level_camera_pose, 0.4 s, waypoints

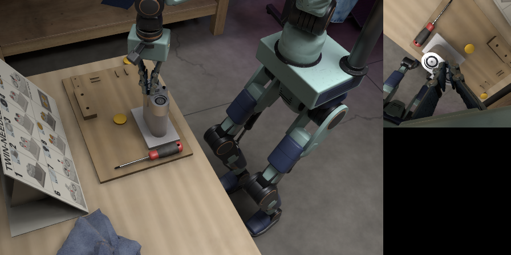R -35 860 844, 1 100 -1, -99 1 14, 8. Camera 1851, 7 77 64, 100 -9 0
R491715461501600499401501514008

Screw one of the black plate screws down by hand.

R491715461500600499435501576005
